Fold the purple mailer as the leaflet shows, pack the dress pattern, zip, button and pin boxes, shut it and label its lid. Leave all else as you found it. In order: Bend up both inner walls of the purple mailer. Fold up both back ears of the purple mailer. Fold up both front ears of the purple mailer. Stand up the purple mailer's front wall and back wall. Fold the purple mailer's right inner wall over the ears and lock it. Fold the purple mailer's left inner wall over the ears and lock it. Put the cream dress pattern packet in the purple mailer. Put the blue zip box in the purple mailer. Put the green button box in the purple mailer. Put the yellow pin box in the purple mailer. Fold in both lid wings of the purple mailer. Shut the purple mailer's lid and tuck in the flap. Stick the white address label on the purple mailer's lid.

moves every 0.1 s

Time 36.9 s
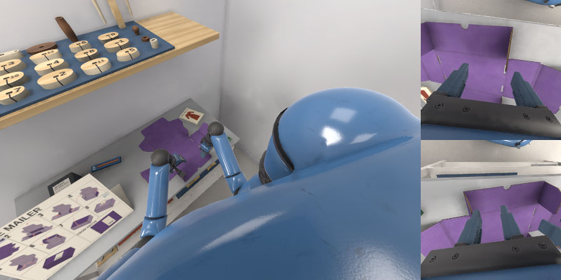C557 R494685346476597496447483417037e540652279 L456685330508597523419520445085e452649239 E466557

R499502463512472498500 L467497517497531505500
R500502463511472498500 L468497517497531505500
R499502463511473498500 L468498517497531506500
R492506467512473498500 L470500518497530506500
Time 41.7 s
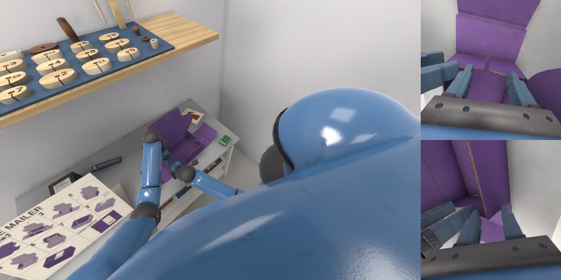C557 R450692329451577541556563447039e551651273 L436689342498600502427497568064e446639263 E466557

L500510500
hold
hold
hold
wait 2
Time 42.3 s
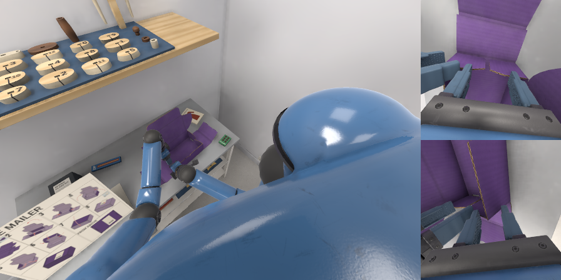C557 R450692328451577541556563447039e551651273 L436689342498600502427497568068e446639263 E466557

R520493497497500496490 L499511500498501498496
R537476498496501497500
R538475519492510500464
R536487540485519500500
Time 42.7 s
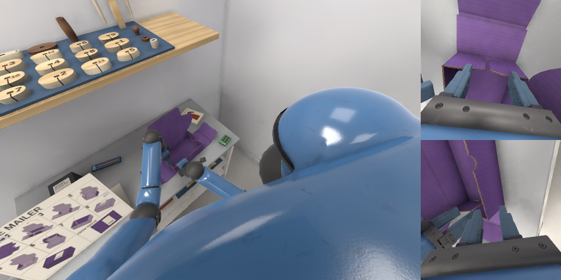C557 R462685330455581538554558439025e556650269 L436689342499600502427498568064e446639262 E466557

R532494552482523501500
R531497555482524501500
R532497555481525501500
R533497555481525501500 L499510501498500499500
